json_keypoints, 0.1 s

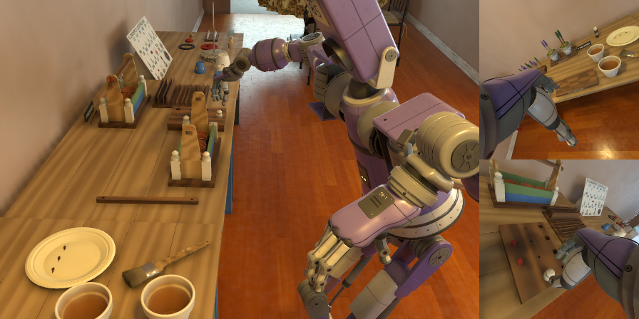R 243 -779 908, 13 5 -99, 37 -93 0, 38, tips 15 20 124, 22 74 126, 4 73 125, -13 74 122. L 342 442 1192, 0 0 -100, -100 0 0, 96, tips 15 12 123, 21 -106 124, 4 -106 125, -13 -107 122. Base. Camera 629 852 1663, -24 -82 -53, -96 27 1
{"right": {"points": [228.1, -785.7, 1026.4, 232.6, -752.1, 907.6, 254.3, -806.4, 907.5], "thumb": [14.5, 20.1, 124.0], "index": [21.5, 73.7, 125.7], "middle": [3.8, 73.3, 125.0], "ring": [-12.5, 73.6, 121.9]}, "left": {"points": [342.7, 441.9, 1312.0, 284.4, 441.8, 1192.1, 400.4, 441.8, 1191.8], "thumb": [15.1, 12.0, 123.1], "index": [21.1, -105.7, 124.2], "middle": [4.0, -106.2, 125.3], "ring": [-12.5, -106.9, 121.5]}, "base": [0.0, 0.0, 0.000]}

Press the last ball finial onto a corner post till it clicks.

{"right": {"points": [228.7, -785.2, 1011.8, 233.4, -751.7, 893.0, 254.9, -805.8, 892.9], "thumb": [14.8, 19.8, 124.0], "index": [22.0, 74.1, 125.6], "middle": [3.7, 73.7, 124.4], "ring": [-12.5, 73.1, 121.8]}, "base": [0.0, -0.1, 0.000]}
